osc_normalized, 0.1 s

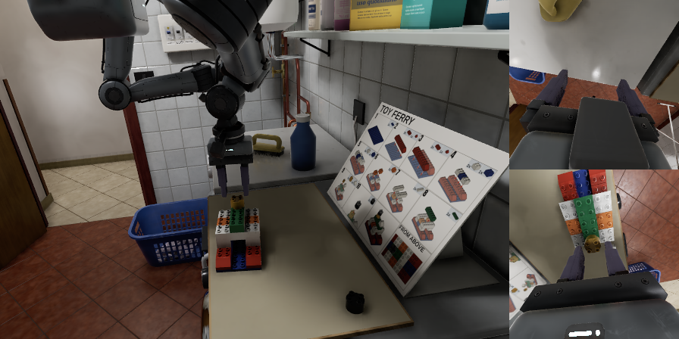R 251 -216 136, 0 1 -100, -98 17 0, 39. L 294 259 137, 0 0 -100, 0 -100 0, 94. Base. Camera 205 -878 474, 13 91 -40, 98 -17 -7

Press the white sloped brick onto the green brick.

[-0.039, 0.100, -0.046, 0.000, -0.001, 0.011, 0.09, 0.000, 0.000, 0.000, 0.000, 0.000, 0.000, -1.00, 0.000, 0.000, 0.000]
